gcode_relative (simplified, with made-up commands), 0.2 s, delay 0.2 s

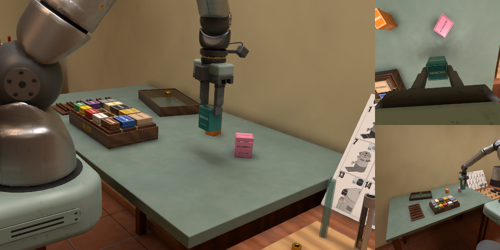R 519 114 142, 0 0 -100, -4 -100 0, 47. Base. Camera -112 -650 411, 56 77 -31, 81 -58 4

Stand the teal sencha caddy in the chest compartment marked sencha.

G91 G1 X-22.6 Y55.0 Z-0.3 A0.0 B0.0 C0.5 S37.1
